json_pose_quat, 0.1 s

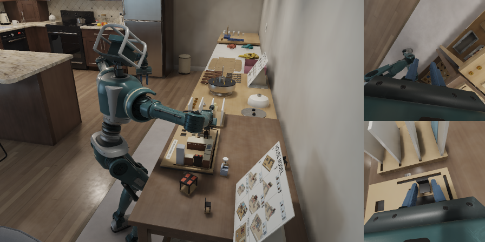R 478 -241 57, 51 48 -71, 69 -72 0, 36. L 350 361 188, -1 1 -100, 95 -32 -1, 30. Base. Camera -499 -1367 855, 51 73 -46, 83 -56 1
{"right": {"position": [0.478, -0.241, 0.057], "rotation": [0.141, -0.859, -0.343, -0.352], "gripper": 0.036}, "left": {"position": [0.350, 0.361, 0.188], "rotation": [0.007, -0.813, -0.582, -0.002], "gripper": 0.030}, "base": [0.000, 0.000, 0.000]}

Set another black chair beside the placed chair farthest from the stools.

{"right": {"position": [0.475, -0.244, 0.062], "rotation": [0.140, -0.859, -0.343, -0.352]}}
